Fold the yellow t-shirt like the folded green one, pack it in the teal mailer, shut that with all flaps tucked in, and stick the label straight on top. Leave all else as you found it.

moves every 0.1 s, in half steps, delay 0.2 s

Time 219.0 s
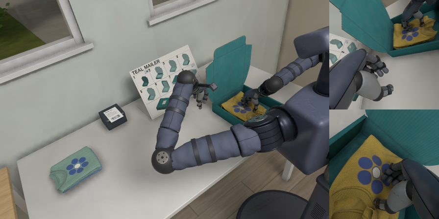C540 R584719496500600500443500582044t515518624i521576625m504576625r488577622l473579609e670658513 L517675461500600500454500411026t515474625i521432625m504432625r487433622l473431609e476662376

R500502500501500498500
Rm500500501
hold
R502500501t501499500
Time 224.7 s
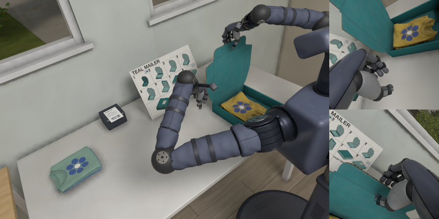C540 R560636523488598517444479580029t515525624i521569625m504569625r488570622l473571609e657618507 L517675461500600500454500411026t515474625i521432625m504432625r487433622l473431609e476662376

Rt500504500i500495500m500496500r500495500l500495500
Rt500504500i500495500m500496500r500495500l500495500
Rt499504500i500495500m500496500r500495500l500494500
Rt499504500i500494500m500496500r500495500l500494500
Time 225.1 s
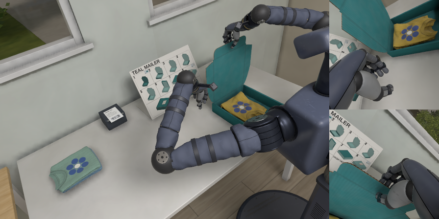C540 R560636523488598517444479580017t516531624i521562626m504564625r488563622l472565609e657618507 L517675461500600500454500411026t515474625i521432625m504432625r487433622l473431609e476662376

Rt500504500i500494500m500496500r500495500l500494500
Rt500505500i500494500m500496500r500495500l500494500
Rt500505500i500494500m500496500r500495500l500495500
Rt500505500m500496501r500495500l500498500
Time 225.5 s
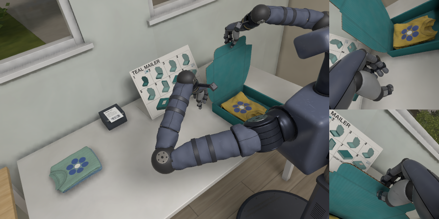C540 R560636523488598517444479580006t515536624i521555626m504559625r488557622l472557610e657618507 L517675461500600500454500411026t515474625i521432625m504432625r487433622l473431609e476662376

Rt500500499m500496500l501500499
Rt500500499m500495500r500499500
Rt501509497i500494498m500499499r500498499l500499500
Rt502518495i499491497m500499499r500498499l499500500
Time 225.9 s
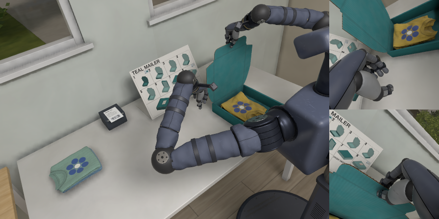C540 R560636523488598517444479580002t515536625i521552626m504554625r487552622l472555609e657618507 L517675461500600500454500411026t515474625i521432625m504432625r487433622l473431609e476662376

Rt502525491i499488495m500497498r500497499l500499500
Rt502525491i498486495m500496498l501498500
Rr501496498
Rr501495498l501498499
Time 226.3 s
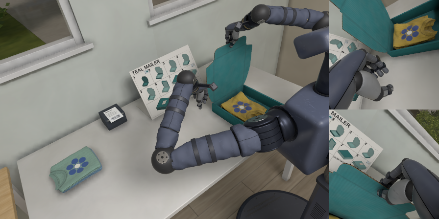C540 R560636523488598517444479580000t515539625i522551626m504553625r487552622l472555609e657618507 L517675461500600500454500411026t515474625i521432625m504432625r487433622l473431609e476662376

Rt503524490l500498499
Rr501496498
R500500500502500501500
R503500497507500504500
R506502493512500510500
